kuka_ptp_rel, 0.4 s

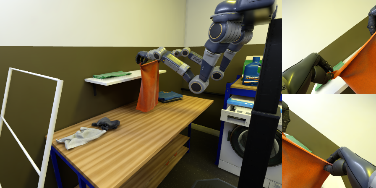R joints 24 33 -39 96 9 -40 12, 657 -112 1271, 69 16 -71, 69 16 71, 0, tips 19 40 126, 23 52 126, 8 50 127, -12 47 122, -28 49 109. L joints -26 30 30 97 16 -46 -27, 656 125 1270, 68 -16 -71, -69 16 -70, 0, tips 15 -36 125, 21 -52 126, 4 -50 125, -13 -47 122, -28 -49 109. Torso joints 810. Base. Camera -107 998 1354, 64 -72 -28, -75 -66 -3

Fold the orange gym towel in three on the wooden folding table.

R: PTP_REL {A1 -0.20, A2 -1.12, A3 -0.14, A4 -1.61, A5 -0.66, A6 1.40, A7 -0.21}
L: PTP_REL {A1 -0.20, A2 -0.85, A3 0.08, A4 -1.53, A5 -0.46, A6 1.17, A7 0.36}
L: GRIP(0.0)
